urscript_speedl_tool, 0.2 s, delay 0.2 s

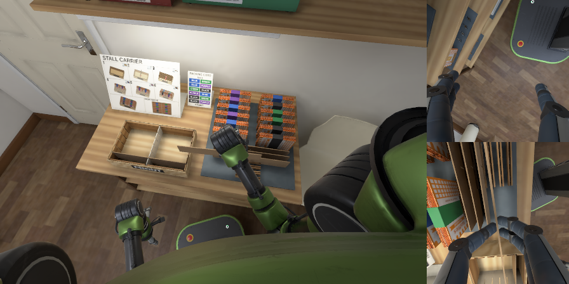R 49 734 343, 0 100 -2, -16 -2 -99, 0, tips 0 -9 145, 12 6 146, -12 7 146. L -278 918 60, -6 98 16, 35 17 -92, 126, tips 0 75 145, 12 -74 147, -12 -74 147. Base. Head -15 62. Camera 904, 0 88 47, 100 0 0

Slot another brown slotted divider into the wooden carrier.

speedl(in_tool([-0.243, 0.009, 0.002, -0.01, 0.00, 0.01]), a=5) # right
rq_move(255) # right
set_thumb([0.000, 0.000, 0.000]) # right
set_index([0.000, 0.000, 0.000]) # right
set_middle([0.000, 0.000, 0.000]) # right
speedl(in_tool([-0.001, -0.002, 0.001, 0.00, 0.00, 0.00]), a=5) # left
rq_move(0) # left
set_thumb([0.000, 0.000, 0.000]) # left
set_index([0.000, 0.000, 0.000]) # left
set_middle([0.000, 0.000, 0.000]) # left
set_base([0.000, 0.000, 0.00])
set_head([0.00, 0.00])
